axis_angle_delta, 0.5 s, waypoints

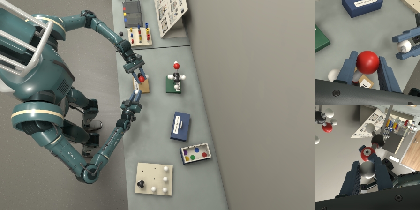R 457 -4 159, 45 89 -4, -77 37 -52, 24. L 488 71 167, 38 -67 -64, -87 -50 0, 35. Base. Camera 430 -539 1292, 11 36 -93, 99 -13 6

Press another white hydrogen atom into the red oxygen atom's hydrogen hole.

right position: 2.9 2.6 -2.5; rotation: -0.42 -0.90 -0.11 0.5; gripper: 1.6
left position: 0.0 0.0 0.1; rotation: 0.83 0.56 0.07 0.1; gripper: 0.0
base: 0.0 0.0 0.0
